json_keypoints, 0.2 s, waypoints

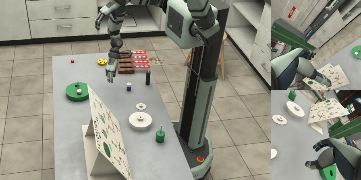R 436 -107 103, 0 0 -100, 69 72 0, 44, tips 12 11 105, 20 68 106, 6 67 105, -9 34 55. L 530 54 539, 0 0 -100, -100 0 0, 81, tips 13 10 103, 18 -89 104, 3 -89 105, -11 -90 102. Base. Camera 1064 1405 1292, -36 -70 -61, -90 43 4
{"right": {"points": [436.1, -107.8, 223.2, 414.3, -130.4, 103.1, 458.4, -84.1, 103.4], "thumb": [12.3, 10.9, 104.8], "index": [20.1, 67.6, 105.8], "middle": [5.6, 67.2, 105.3], "ring": [-8.6, 33.7, 55.1]}, "left": {"points": [530.4, 53.9, 659.2, 479.8, 54.0, 539.4, 580.4, 54.0, 539.1], "thumb": [12.6, 10.3, 103.3], "index": [17.7, -89.0, 104.3], "middle": [3.4, -89.5, 105.3], "ring": [-10.6, -90.1, 102.1]}, "base": [0.0, 0.0, 0.000]}

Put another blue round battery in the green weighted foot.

{"right": {"points": [356.3, -98.0, 213.2, 338.7, -125.7, 93.3, 373.6, -70.8, 93.2], "thumb": [12.3, 10.4, 104.9], "index": [20.1, 66.8, 105.9], "middle": [5.5, 66.5, 105.4], "ring": [-8.6, 33.6, 54.3]}, "left": {"points": [530.3, 53.5, 659.0, 479.9, 53.6, 539.1, 580.5, 53.7, 538.9]}}
